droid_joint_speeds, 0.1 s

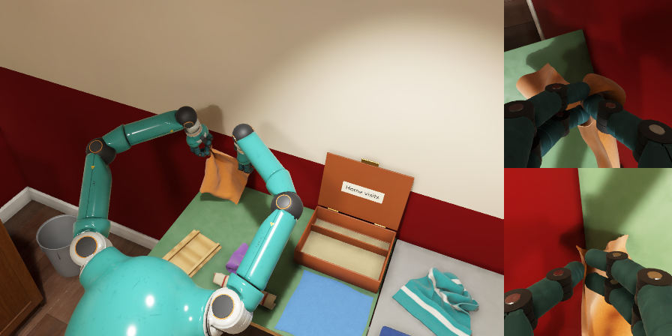R joints 146 44 -87 68 99 -81 -122, 665 -18 235, 39 10 -92, -92 4 -39, 0, tips 0 -11 147, 12 6 148, -12 4 147. L joints 146 62 -86 81 -85 86 32, 658 159 255, 43 -1 -90, 86 -32 41, 0, tips 0 5 145, 12 -7 146, -12 -5 146. Torso joints 299. Base. Camera -461 -559 1336, 68 32 -66, 43 -90 0

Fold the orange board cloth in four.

[0.09, -0.11, -0.06, -0.11, -0.11, -0.13, -0.08, 1.00, 0.000, 0.000, 0.000, 0.000, 0.000, 0.000, 0.000, 0.000, 0.000, -0.03, -0.05, 0.01, -0.14, 0.00, -0.02, 0.58, 1.00, 0.000, 0.000, 0.000, 0.000, 0.000, 0.000, 0.000, 0.000, 0.000, 0.000, 0.000, 0.000, 0.00]
